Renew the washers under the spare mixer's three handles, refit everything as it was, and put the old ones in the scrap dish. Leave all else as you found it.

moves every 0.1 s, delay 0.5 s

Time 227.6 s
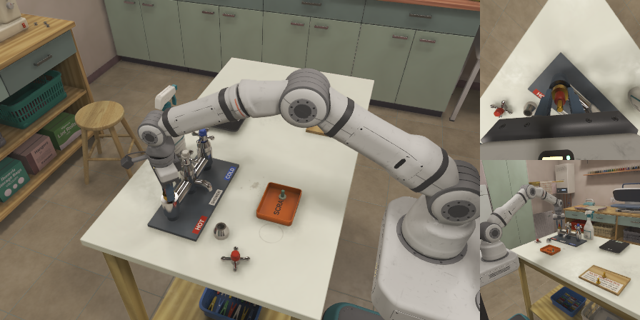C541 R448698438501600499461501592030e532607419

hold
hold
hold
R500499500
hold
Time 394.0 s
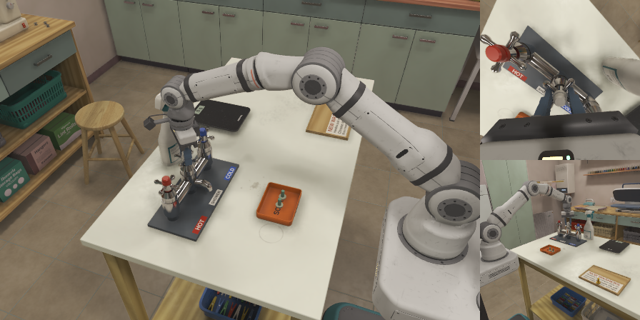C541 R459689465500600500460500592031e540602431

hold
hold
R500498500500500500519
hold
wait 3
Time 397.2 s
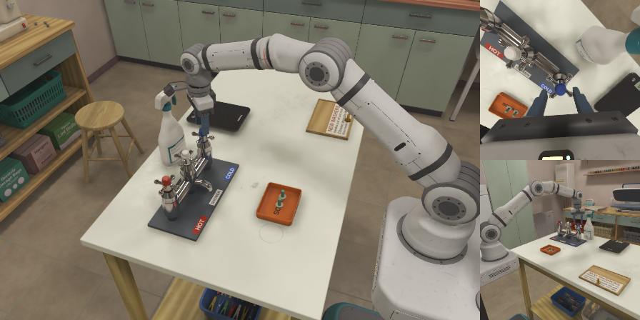C541 R469681492500600500460500592050e546602444

hold
R500500500500500500467
hold
hold
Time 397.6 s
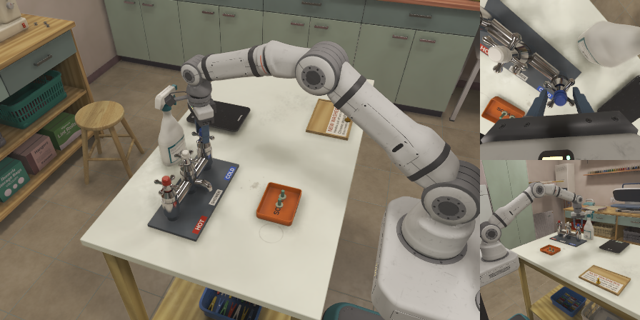C541 R469689492500600500460500592050e545604445

hold
hold
hold
hold
hold
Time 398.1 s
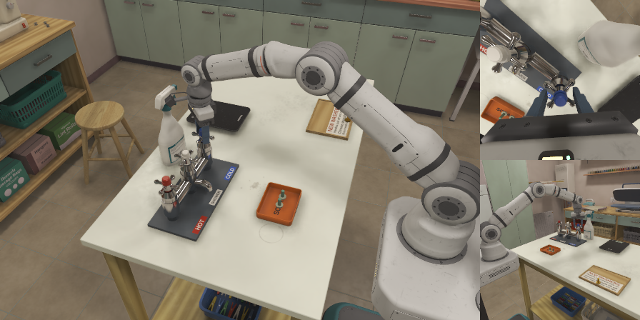C541 R469689492500600500460500592047e545604445

R500494499
R500489499
R500483499
R502481498
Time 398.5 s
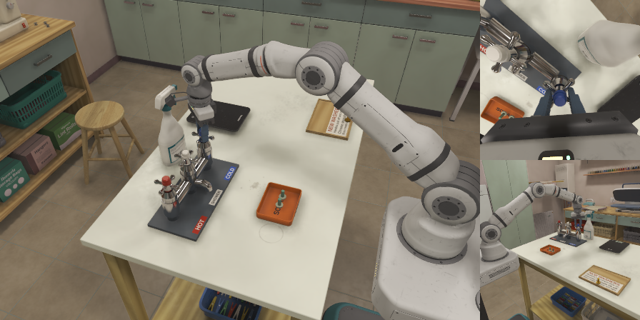C541 R469689492500600500460500592031e545604445

R510484496
R520488493500501500500
R532498489
R540509485500501500500
R543520484
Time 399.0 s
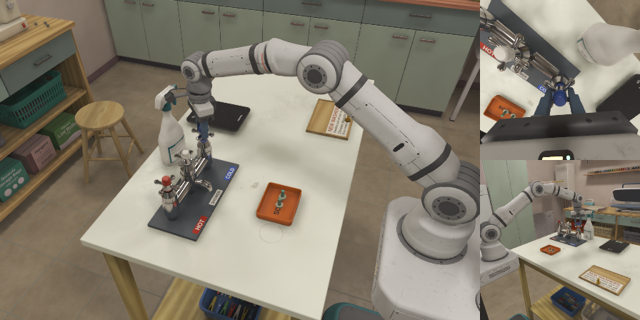C541 R469685492500600500460500592031e545603444

R543525484500501499500
R540531485499502499500
R536535487
R530541489500501500500
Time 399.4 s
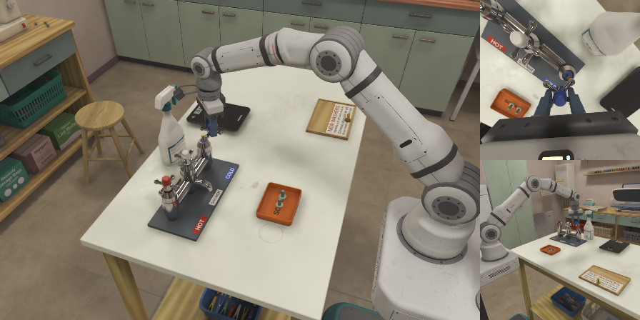C541 R478682488499600500461500592031e551594442

R525544491500501500500
R517545493
R511543496500501500500
R505535498
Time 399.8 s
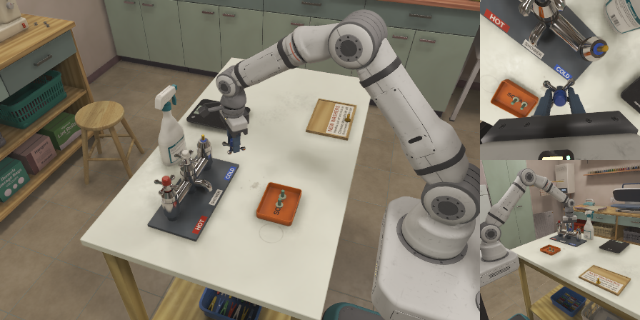C541 R495694482500600500463500593031e559585438

R502524499
R501515500
R501510500
R501505500
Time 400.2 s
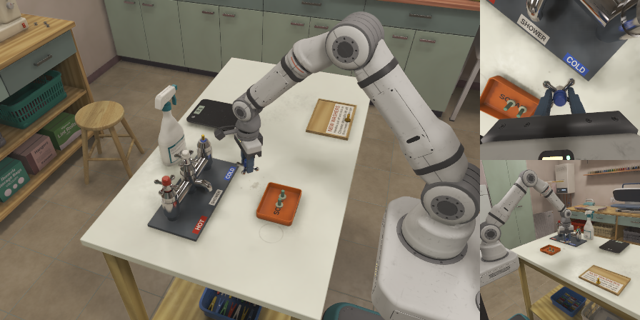C541 R504712478500600500464500593031e559587441

R500501500
hold
hold
hold
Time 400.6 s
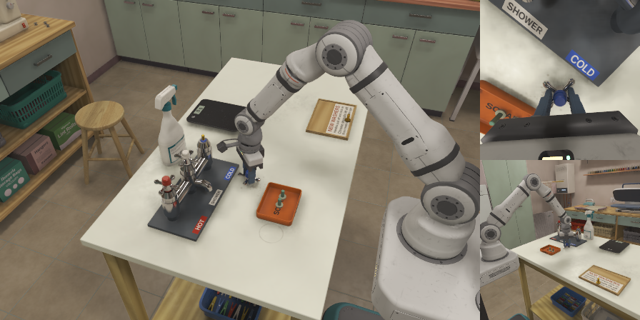C541 R505722478500600500464500593031e555592443

R500500500500500500519
hold
hold
hold
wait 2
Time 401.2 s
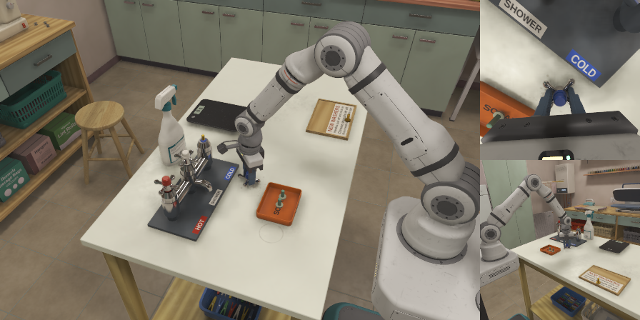C541 R505723478500600500464500593031e554593444

R500495500
R500487500
R499476500
R497466501
